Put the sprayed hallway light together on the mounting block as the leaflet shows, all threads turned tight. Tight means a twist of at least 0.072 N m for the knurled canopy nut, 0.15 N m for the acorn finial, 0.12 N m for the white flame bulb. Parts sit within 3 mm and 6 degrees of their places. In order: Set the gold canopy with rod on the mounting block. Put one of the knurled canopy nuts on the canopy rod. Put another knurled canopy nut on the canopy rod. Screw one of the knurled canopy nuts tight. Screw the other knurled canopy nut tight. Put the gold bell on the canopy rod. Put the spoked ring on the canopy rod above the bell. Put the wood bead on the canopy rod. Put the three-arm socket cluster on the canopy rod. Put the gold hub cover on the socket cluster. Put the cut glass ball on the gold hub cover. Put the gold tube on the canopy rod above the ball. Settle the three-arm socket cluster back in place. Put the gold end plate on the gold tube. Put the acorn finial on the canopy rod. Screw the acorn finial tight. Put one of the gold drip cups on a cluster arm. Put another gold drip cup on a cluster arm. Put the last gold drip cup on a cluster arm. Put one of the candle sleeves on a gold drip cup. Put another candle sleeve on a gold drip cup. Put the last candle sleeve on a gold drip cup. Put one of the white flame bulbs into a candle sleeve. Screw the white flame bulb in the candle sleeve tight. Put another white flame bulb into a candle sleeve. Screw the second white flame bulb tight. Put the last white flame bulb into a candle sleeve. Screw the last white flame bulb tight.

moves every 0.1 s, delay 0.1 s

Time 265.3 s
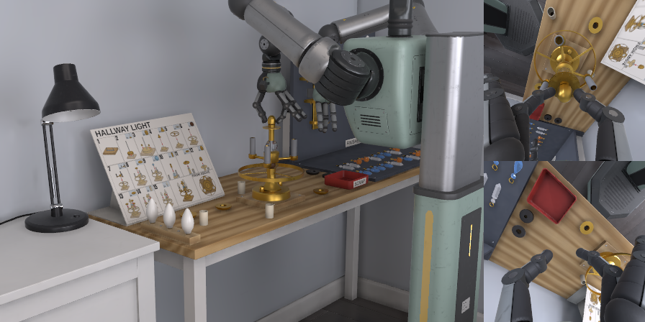C513 R570600831500600499502499400037t500472645i523603629m500527646r477602629e640501833 L524585788501600501405501532028t500524645i523401632m500478646r477398630e505494716

L501499498499446499500i500497498e501501502
L500499499499446499500i500497497e500502502
L500499499500447499500i500498498e501501502
L500499499500447499500e500502501
L500499498500446499500e500501501
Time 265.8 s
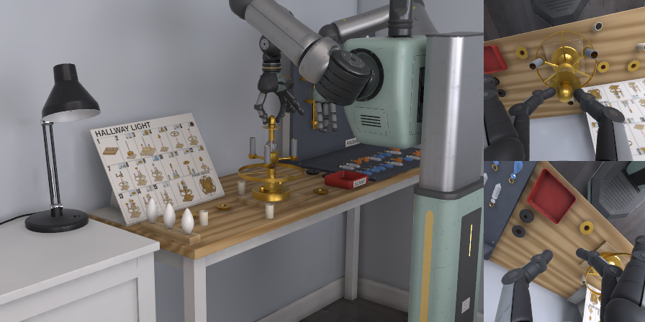C513 R570600831500600499502499400037t500472645i523603629m500527646r477602629e640501833 L525585788501600501423502437028t500524645i523398629m500478646r477398629e505494716

L500499498500446499500e500502502
L499499499500446499500e501501502
L499500499499447499500e500502502
L500499498499447499500
L500499498500450499500e496507502
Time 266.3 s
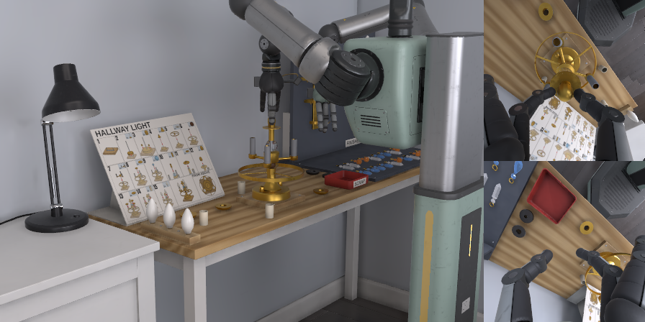C513 R570599831500600499502499400037t500472645i523603629m500527646r477602629e640501833 L524585788501600501522500402028t500524645i523397629m500478646r477397629e505496716

L500500498500468499500
L500499498
hold
hold
Lt500498500m500501500
L500499498500501500500t500495500m500504500
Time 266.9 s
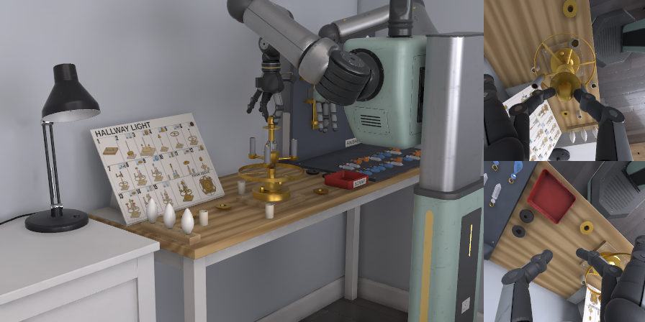C513 R570599831500600499502499400037t500472645i523603629m500527646r477602629e640501833 L524585788502600501548500412028t500524645i523397629m500478646r477397629e504496716

L500499498500502500500t500495500
L500500498501507501500t500495500m500504500
L501500499501524501500t500498499i500501501m500502499r500501501e506493500
L501499499501543501500t500495498i500504504m500507497r500503503
L500499499500552501500t500491496i500506505m500513495r500506505
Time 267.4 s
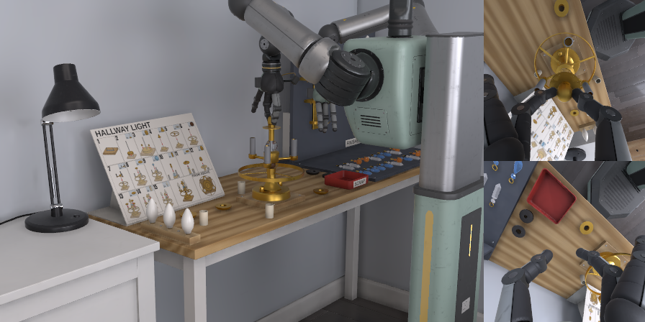C513 R570600831500600499502499400037t500472645i523603629m500527646r477602629e640501833 L524585788501600501524501403022t500521645i523398629m500481646r477398629e505495716

L500499499500554501500i500506505r500506505e510488500
L501499499501554501500t500490497i500506505m500513496r500506505
L501498499501554501500i500506505r500506505
L501498498501555501500i500507505r500507505e512488499
L501499498501553501500r500507504
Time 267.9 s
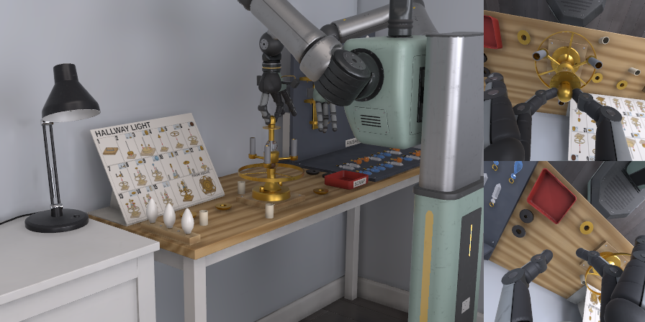C513 R570600831500600499502499400037t500472645i523603629m500527646r477602629e640501833 L524585788501600501425502434019t500520645i523408638m500483646r477407637e511487715

L501499498501554501500r500507504
L501499498500553501500i500504502r500507504e514488501
L501499498500554501500i500504502r500507504
L501499498501554501500i500504502r500507503
L501499498501554501500i500505503r500505502e515490501
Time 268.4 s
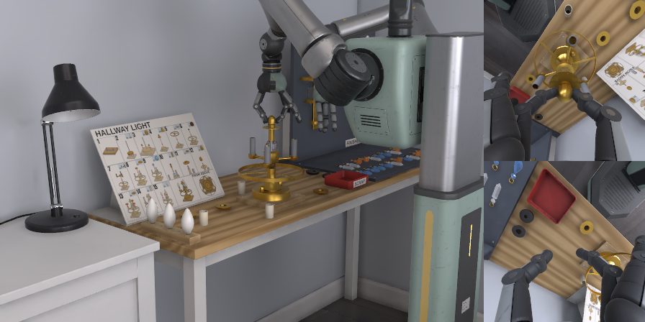C513 R570600831500600499502499400037t500472645i523603629m500527646r477602629e640501833 L525585788501600501404501528019t500520645i523415642m500483646r477419643e518481714

L500499498501554501500i500505502r500504502e512493502
L500499498501555501500e505498502
L500499498501553501500e500501501
L500499498501553501500i500503501e500501502
L500499498501553501500e501501502
